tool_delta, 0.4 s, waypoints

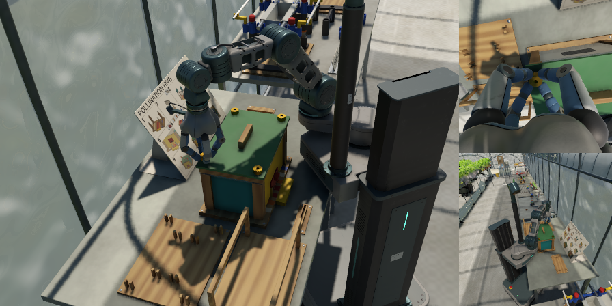R -135 843 1054, 0 100 0, 96 0 29, 21, tips 0 -20 157, 20 0 157, 0 21 157, -20 0 157. Base. Camera 1061, -4 62 78, 100 7 0

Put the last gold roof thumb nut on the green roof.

R501500513500500522485t500510495i485500492m500483491r516500492 B500500500
